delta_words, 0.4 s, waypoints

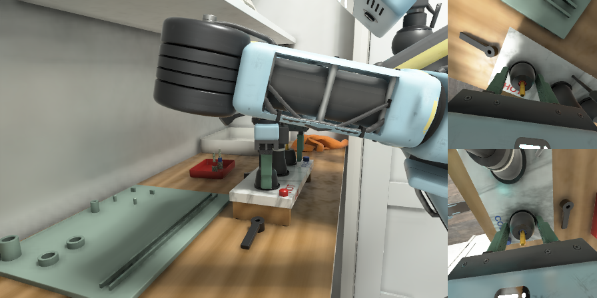R 167 204 829, 1 100 1, -92 0 39, 56. L 86 205 642, -1 100 0, 14 0 99, 57. Base. Camera 287, -1 21 98, 100 3 0

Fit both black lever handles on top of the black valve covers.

R up 10 tipaway 0 open 8 L up 12 tipaway 0 open 6 B500500500
